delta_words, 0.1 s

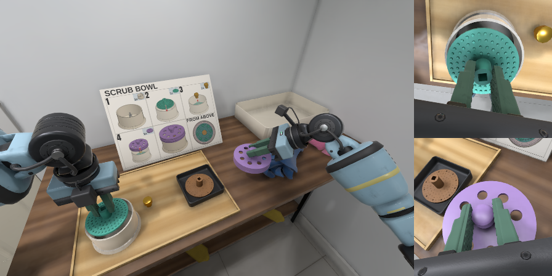R 145 373 428, -72 62 31, 39 -1 92, 24. L -246 388 235, -1 100 0, 94 1 34, 20. Base. Camera 1302, 0 60 80, 100 0 0

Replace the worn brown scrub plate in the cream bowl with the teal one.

R right 0 close 23 L right 1 down 7 away 1 tipaway 0 close 20 B500500500
